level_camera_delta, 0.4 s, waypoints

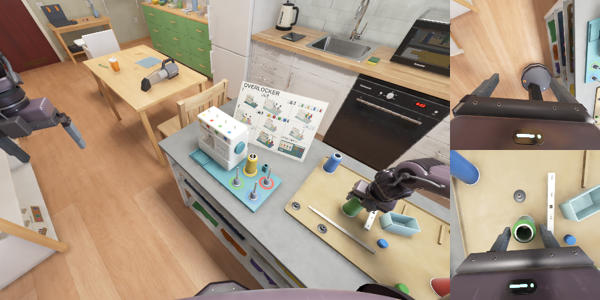R 508 645 303, 17 96 20, 75 0 -66, 62. L -422 332 294, 0 100 -4, 92 1 38, 110. Base. Head -6 48. Camera 729, 0 75 66, 100 0 0

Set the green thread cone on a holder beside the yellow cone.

R500500501500500500458 L500500500500500500500
